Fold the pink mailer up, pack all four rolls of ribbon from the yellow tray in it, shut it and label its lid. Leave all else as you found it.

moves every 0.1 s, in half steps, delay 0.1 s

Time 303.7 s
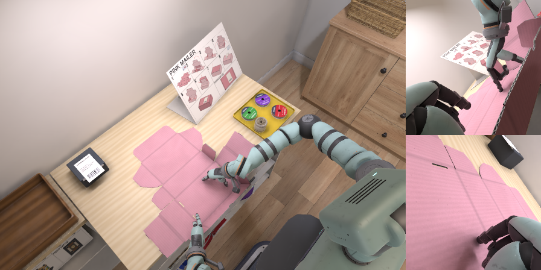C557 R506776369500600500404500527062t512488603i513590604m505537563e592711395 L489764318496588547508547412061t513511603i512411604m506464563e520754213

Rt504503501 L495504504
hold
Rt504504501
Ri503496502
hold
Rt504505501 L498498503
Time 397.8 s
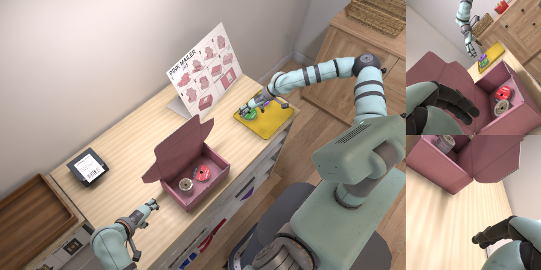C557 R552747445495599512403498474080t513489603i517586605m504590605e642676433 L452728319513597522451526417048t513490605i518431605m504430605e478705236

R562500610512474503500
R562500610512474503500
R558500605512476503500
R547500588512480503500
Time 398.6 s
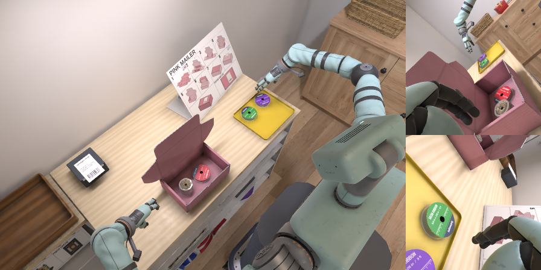C557 R570748479487597522414500450080t513489603i517586605m504590605e643686433 L452728319513597522451526416048t513490605i518431605m504430605e478705236

hold
hold
hold
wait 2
R499498497
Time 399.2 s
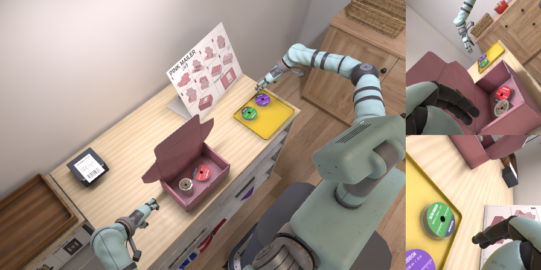C557 R570748479487597522413500450080t513489603i517586605m504590605e643686433 L452728319513597522451526416048t513490605i518431605m504430605e478705236

hold
hold
hold
R503520499e496526499
R502548501e492544497
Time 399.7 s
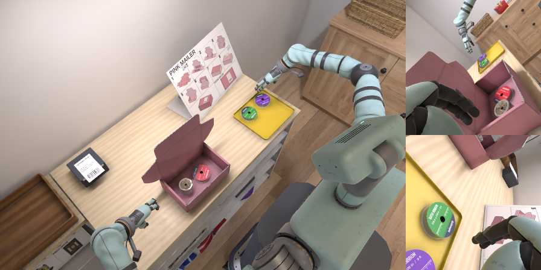C557 R569749479487597522414500450080t513489603i517586605m504590605e642688433 L452728319513597522451526416048t513490605i518431605m504430605e478705236

R502568501e485554497
R502578501e482562495
R502570501e480552494
R501558498e481538497
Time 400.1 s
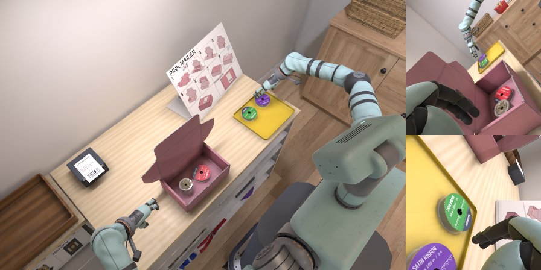C557 R569765479487597522414500450080t513489603i517586605m504590605e639700432 L452728319513597522451526416048t513490605i518431605m504430605e478705236

R501540498
R501528498
R501512498
hold
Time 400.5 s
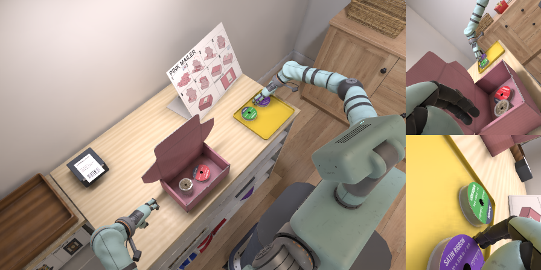C557 R569774479487597522413500450080t513489603i517586605m504590605e637705431 L452728319513597522451526416048t513490605i518431605m504430605e478705236

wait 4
L501498498
hold
hold
R501498498t500503501i500499500m500497500
R501500498t500505501i500497500m500495500
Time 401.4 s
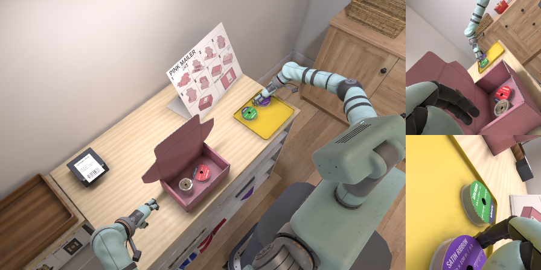C557 R569774479487597522413500450080t513489603i517585606m504589605e637705431 L452728319513597522451526416048t513490605i518431605m504430605e478705236

Rm500495500
Rt500499500i501504499m500495500
Rm500495500
Rm500495500
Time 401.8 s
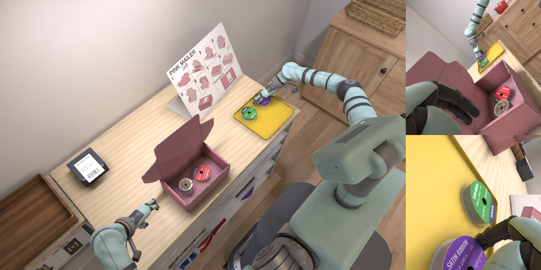C557 R569774479487597522414500450080t513490603i518585606m504583605e636705431 L452728319513597522451526416048t513490605i518431605m504430605e478705236

Rm500495500
Rm500495500
Rm500495500
Rm500495500
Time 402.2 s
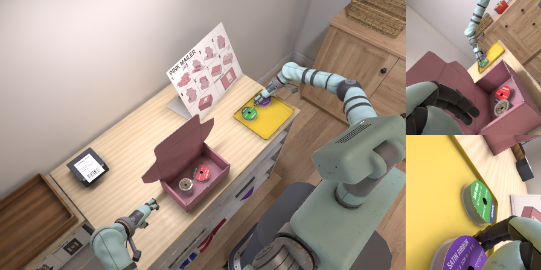C557 R569774479487597522413500450080t513489603i518587605m504577605e636705431 L452728319513597522451526416048t513490605i518431605m504430605e478705236

Rt500509502i500498500m500499500
Rt500518504i499493502m500497500
Rt500525504i499488503m500495500
Rt500522503i499488503m500490500
Ri500488502m500487499
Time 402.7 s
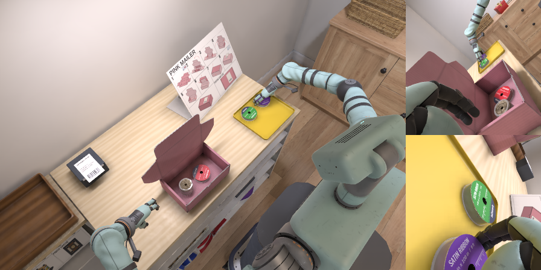C557 R569774479487597522413500450073t513496605i518583606m504580605e636705431 L452728319513597522451526416048t513490605i518431605m504430605e478705236

hold
Ri500490502
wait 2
R503474499
R503444499
R499418497
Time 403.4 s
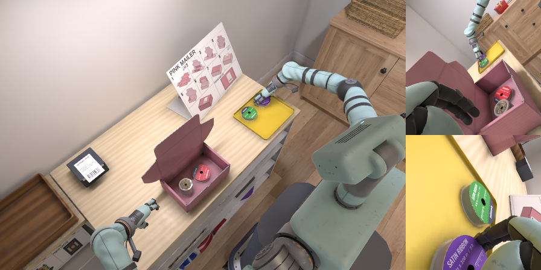C557 R569770479487597522413500450073t513495605i518582607m503579605e639701432 L451728319513597522451526416048t513490605i518431605m504430605e478705236

R497404491
R486404467
R472418441
R458448415
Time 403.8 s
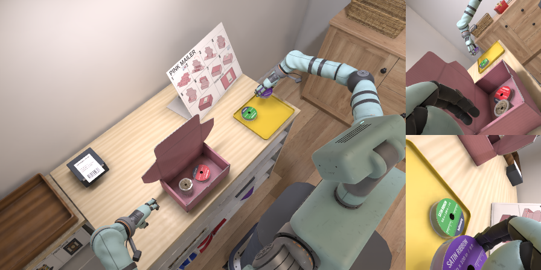C557 R567751475488597523413501450073t513495605i518582607m503579605e645690432 L452728319513597522451526416048t513490605i518431605m504430605e478705236

R449478395
R444490389
R443494386e485486505
R443496386
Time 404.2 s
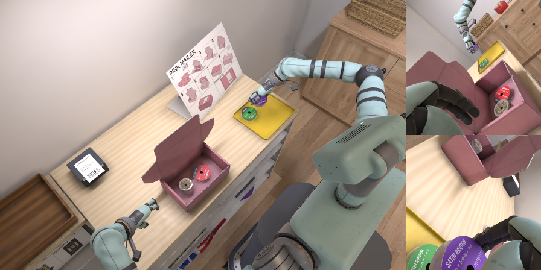C557 R555746452488597523413501450072t513495605i518581607m503579605e645685432 L452728319513597522451526416048t513490605i518431605m504430605e478705236

R443496383
R443496386t499520502m501489499
R442494388
R437494392
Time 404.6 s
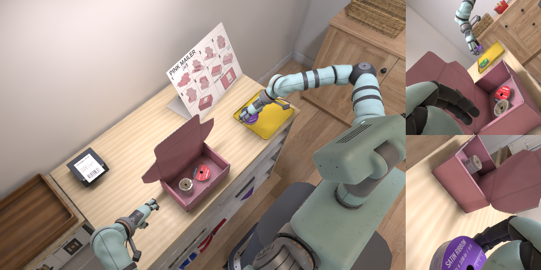C557 R542746427488597523413501450072t513495605i518581607m503579605e636686434 L452728319513597522451526416048t513490605i518431605m504430605e478705236

R432494396
R426496401
R419496404
R413496410
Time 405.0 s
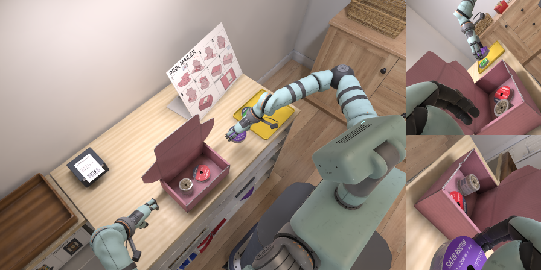C557 R526745405488597523413501450072t512495605i518581607m504579605e614692434 L451728319513597522451526416048t513490605i518431605m504430605e478705236

R410498415
R409496416
R410498422
R422518437
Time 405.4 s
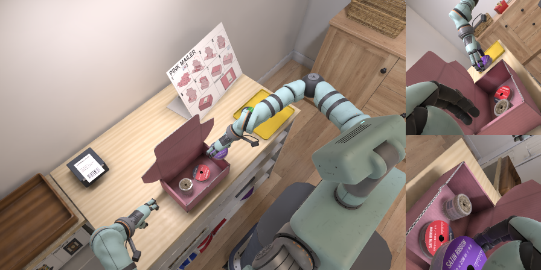C557 R505745385488597522414501450072t512495605i518581607m504579605e589695426 L451728319513597522451526416048t513490605i518431605m504430605e478705236

R438538457
R463558483
R485572505
R497574508 L504496501
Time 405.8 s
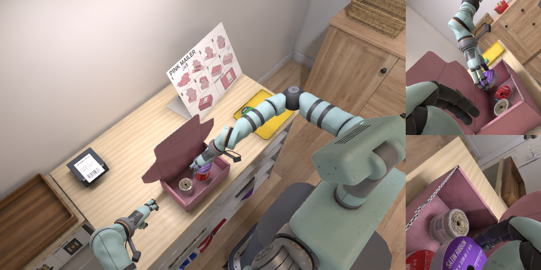C557 R493756378488597522414501450072t512495605i518581607m504579605e580704418 L451728319513597522451526416048t513490605i518431605m504430605e478705236

R503566507
R505544503t501519502i498492501
R503522502
R503508499
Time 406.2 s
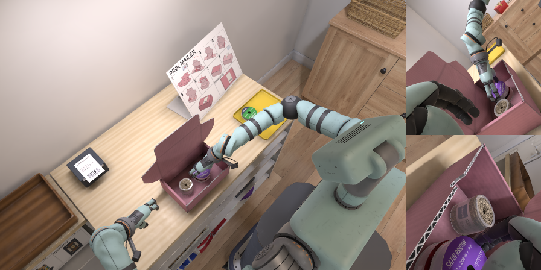C557 R492768378488597522414500450072t512495605i518581607m504578605e580711416 L451728319513597522451526416048t513490605i518431605m504430605e478705236

hold
hold
R503500502
hold
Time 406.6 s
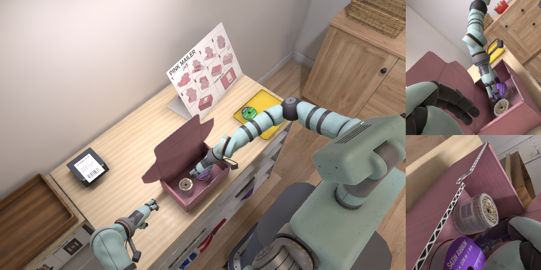C557 R492769378487597522414500450072t512494604i517580607m503578606e581711416 L451728319513597522451526416048t513490605i518431605m504430605e478705236

hold
hold
L504496501
hold
hold
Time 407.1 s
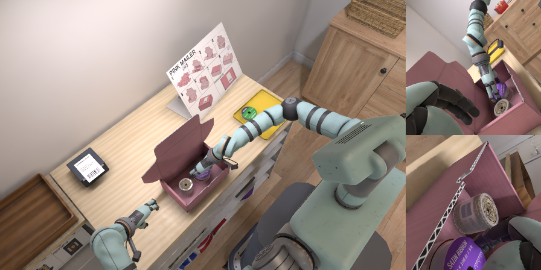C557 R492769378487597522414500450072t512494604i517580607m503578606e581711416 L452728319513597522451526416048t513490605i518431605m504430605e478705236

Rt501515502i500495501m501493500
R504498501t500505501i500498500m500498500
Rt500499500i500501500m500501500
Rt500499500i500502500m500501500
Rt500499500m500502500
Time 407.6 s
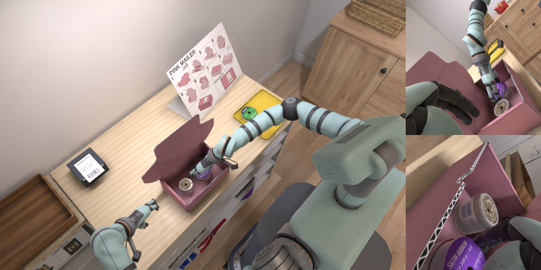C557 R492769378487597522413500450076t512491604i517581607m503579606e581711416 L451728319513597522451526416048t513490605i518431605m504430605e478705236

R503492499t500499500m500503500
R503472499t500498500i500502500m500506500
R504446498i501506499m500509500
R507422500
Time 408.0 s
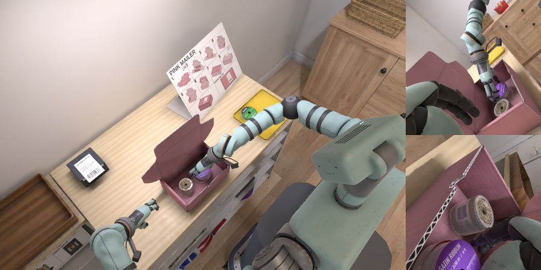C557 R493763378487597522414500450080t512490603i517583606m503585606e580708417 L451728319513597522451526417048t513490605i518431605m504430605e478705236

R516410505i501505498
R545428527e534448539
R573452553500500500500i500504499
R590474571
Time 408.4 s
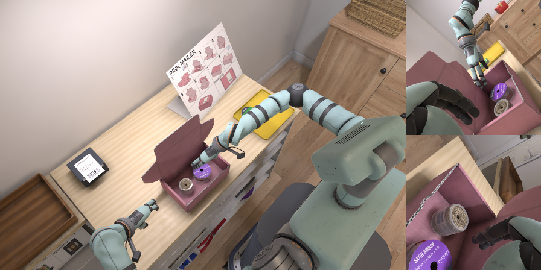C557 R501748384487596523413500450080t512489603i518585605m503589606e589697426 L451728319513597522451526417048t513490605i518431605m504430605e478705236

R597490575
R597496578
R593496580499502497500
R588498584499504497500
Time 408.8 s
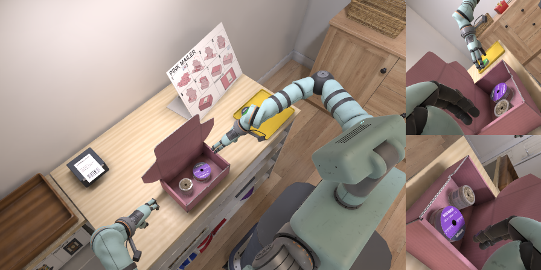C557 R522747401487597523413500450080t512489603i518588605m503589606e613693434 L452728319513597522451526417048t513490605i518431605m504430605e478705236

R581500591500506500500
R573500600500510500500
R565500605499512497500
R555500610501516498500
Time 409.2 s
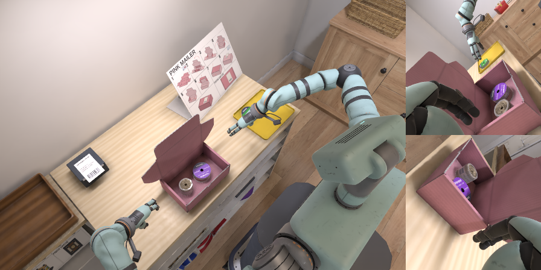C557 R538747423488597523410500456080t512489603i518588605m503589606e633687434 L452728319513597522451526417048t513490605i518431605m504430605e478705236

R546500612500518500500
R542500611500518500500
R541500608501518498500
R535500592501516498500
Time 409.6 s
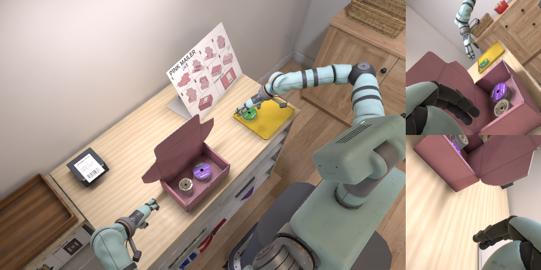C557 R547747448492597524405500469080t512489603i518588605m503589606e641685433 L452728319513597522451526416048t513490605i518431605m504430605e478705236

R528500571502512501500
R517498540502506501500
hold
hold
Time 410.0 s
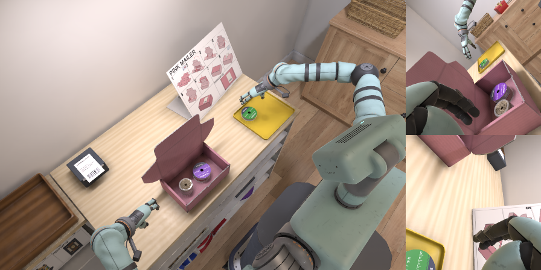C557 R551748458493597525403500474080t512489603i518588605m503589606e643686433 L452728319513597522451526416048t513490605i518431605m504430605e478705236

hold
R501498498
R501502498
R500522500
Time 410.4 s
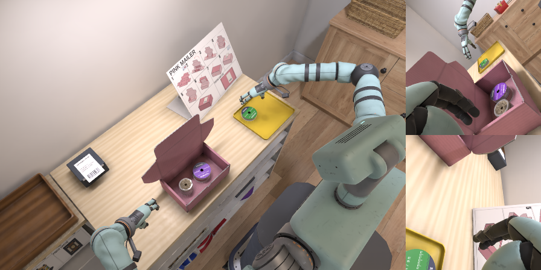C557 R551748458493597525403500474080t512489603i518588605m503589606e642686433 L452728319513597522451526416048t513490605i518431605m504430605e478705236

R502546501
R502566501e482532502
R499578502
R500572500
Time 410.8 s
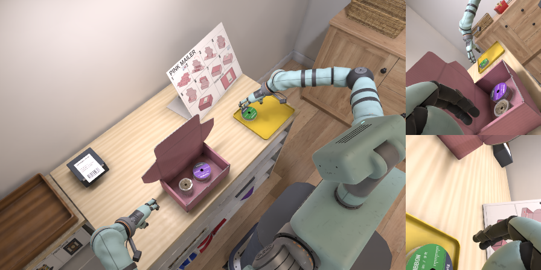C557 R550762458493597525404500474080t512489603i518588605m503589606e639693433 L452728319513597522451526416048t513490605i518431605m504430605e478705236

R501558498
R501540498
R501526498
R503514499
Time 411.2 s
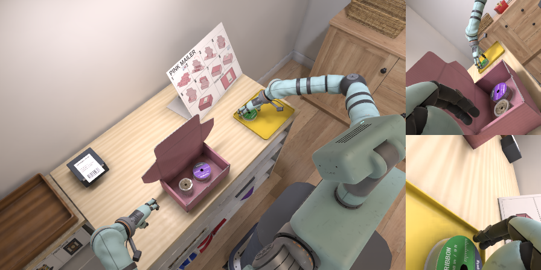C557 R550773458493597525403500474080t512489603i518588605m503589606e637700432 L452728319513597522451526416048t513490605i518431605m504430605e478705236

hold
R501496498
hold
Rt500507502i500497501m500498500
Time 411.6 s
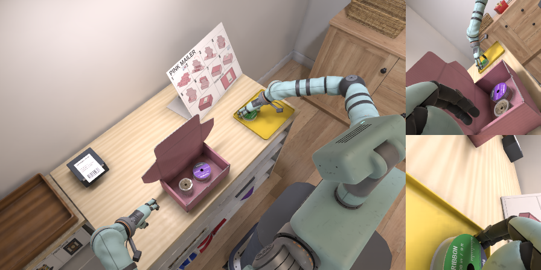C557 R550774458493597525403500474080t512489603i518588605m503589606e637700432 L452728319513597522451526416048t513490605i518431605m504430605e478705236

R503498499t500509502i500495501m500496500
R503500499t500509501
R501500498t500502500i500499500m500496499
Rt501500500i500503499m500496499
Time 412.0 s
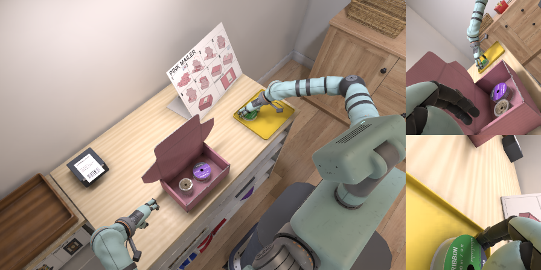C557 R550774458493597525403500474077t512494604i517584606m503585606e637700432 L452728319513597522451526416048t513490605i518431605m504430605e478705236

Rm500496500
Rm500495500
Rm500494500
hold
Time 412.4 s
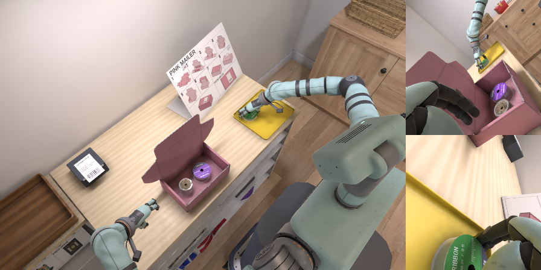C557 R550774458493597525403500474077t513493604i517586605m503579605e637700432 L452728319513597522451526416048t513490605i518431605m504430605e478705236

Rt500506501i500499500m500499500
Rt500515502i500494501m500497500
Rt500523502i500489502m500495500
Rt500524502i500489502m500493500
R503492499i500489502m500492500
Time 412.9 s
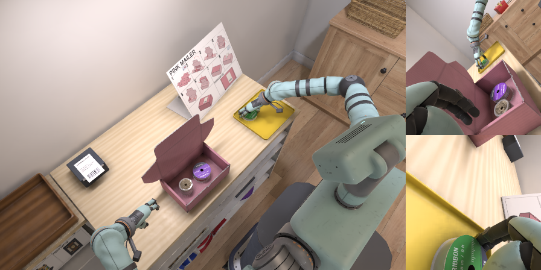C557 R550774458493597525403500474073t513496604i518583606m503579605e637700432 L452728319513597522451526416048t513490605i518431605m504430605e478705236

R503470499t501524501
R501442498
R501416496
R498400489
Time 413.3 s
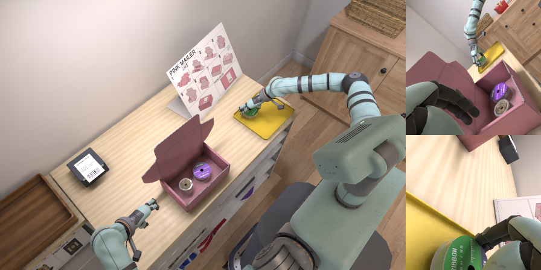C557 R550763458493596525403500474072t512496604i518582606m503578605e640693433 L452728319513597522451526416048t513490605i518431605m504430605e478705236

R487406461
R476422427
R468452400
R460478383
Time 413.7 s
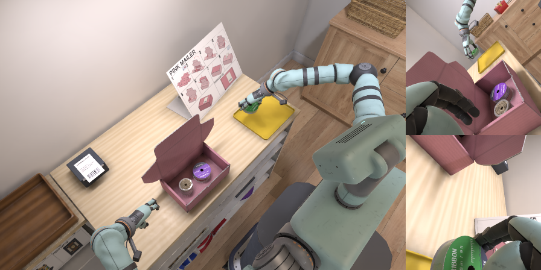C557 R545747444493596526403500474072t512496604i518582606m503578605e640684433 L452728319513597522451526416048t513490605i518431605m504430605e478705236

R456492378
R454496377e441516509
R445494380
R436494386
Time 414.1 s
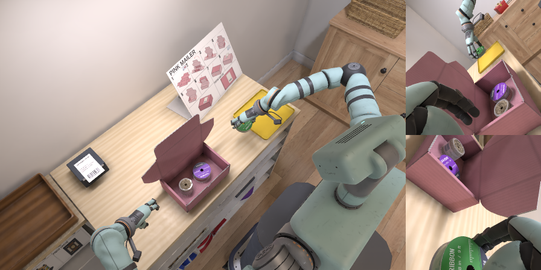C557 R534746417493596526403500474071t512496604i518581607m503579605e627688435 L452728319513597522451526416048t513490605i518431605m504430605e478705236

R426496394
R417496400
R410496408t502523501i498492501
R405496411 L503496499
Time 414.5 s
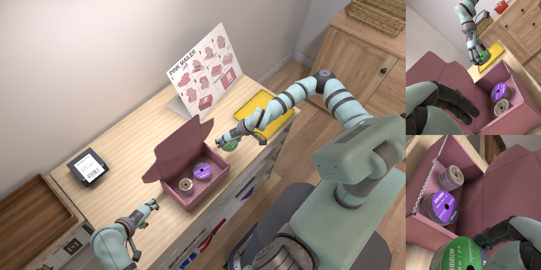C557 R515746395494597525403500474071t513496604i518581607m503579605e601695431 L451728319513597522451526416048t513490605i518431605m504430605e478705236

R406498414
R410504422
R430530450
R455560480
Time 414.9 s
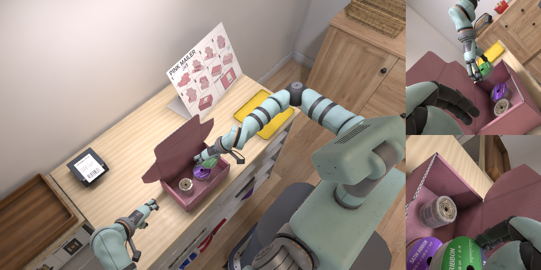C557 R496749378494597525403501474071t513496604i517581606m503579605e579699419 L451728319513597522451526416048t513490605i518431605m504430605e478705236

R478570500
R496566507
R501548506
R503526502
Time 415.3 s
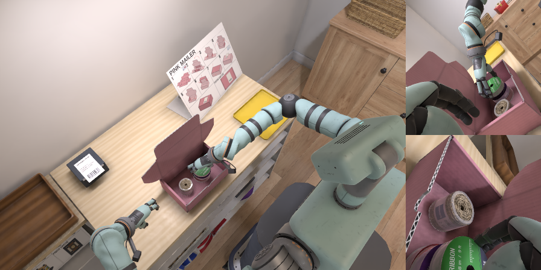C557 R492763378493597525403500474071t513496604i517581606m503579605e578708415 L452728319513597522451526416048t513490605i518431605m504430605e478705236

R503510502
hold
Rt500524501m502492499
hold
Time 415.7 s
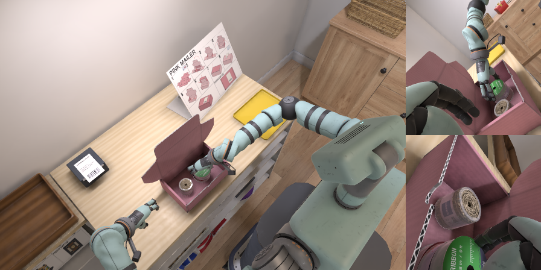C557 R492764378493597525403500474071t513496604i516581606m503579605e578709415 L451728319513597522451526417048t513490605i518431605m504430605e478705236

hold
hold
R504498501
hold
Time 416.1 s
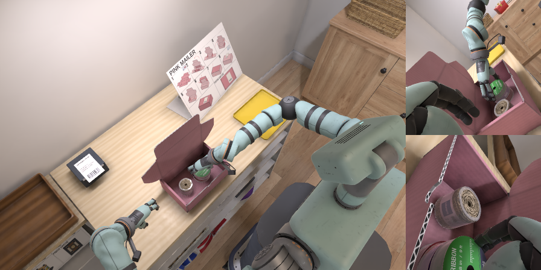C557 R492764379493597525403500474071t513496604i517581606m504579605e578709415 L451728319513597522451526417048t513490605i518431605m504430605e478705236

hold
R504496501t500518501i500494501m500494500
Rt500506501i500498501m500498500
Rt500499500i500501500m500501500
R502496501t500499500i500502500
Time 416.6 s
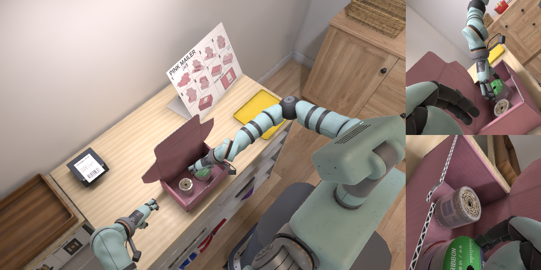C557 R493764379493597525403500474073t513494604i517581607m503579606e578709415 L451728319513597522451526416048t513490605i518431605m504430605e478705236

Rt500499500m500502500
R503492499t500499500m500503500
R504468498t500496499i500502499m500507500
R508442498500502500500t500496499i500505499m500509500e495462511
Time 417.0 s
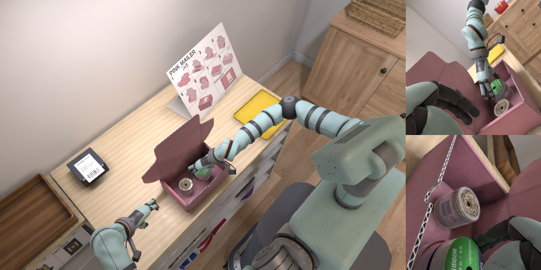C557 R492761379493597525403500474078t513492604i517582606m503583606e578707416 L451728319513597522451526416048t513490605i518431605m504430605e478705236

R517424499497510501500t500497499i501506498e501454517
R524416504495518504500t500499500i501507498e510458521 L507496504
R529430510493526507500e517472521 L523496520
R536450514492534509500e521484519 L538496537
